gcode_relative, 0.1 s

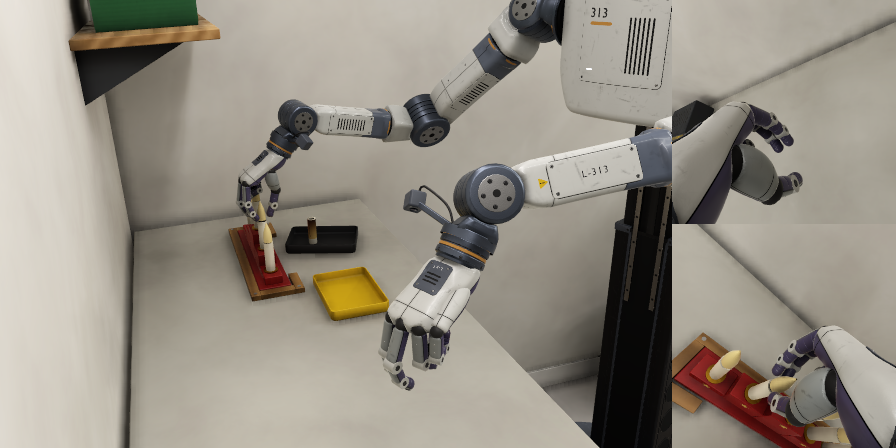R 593 -529 144, -1 -1 -100, 96 -27 -1, 18, tips 15 29 124, 24 62 125, 7 63 126, -11 43 56, -22 42 51. L 777 165 191, 0 0 -100, -100 -5 0, 32, tips 15 -23 125, 24 -70 125, 6 -71 126, -10 -40 66, -22 -39 60. Base. Camera 1223 646 648, -53 -76 -38, -80 59 -5

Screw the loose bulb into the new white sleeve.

T1 G91 G1 X-0.6 Y0.0 Z-0.3 A0.1 B0.0 C10.5 S18.1
T2 G91 G1 X0.0 Y0.0 Z0.0 A0.0 B0.0 C0.0 S32.5
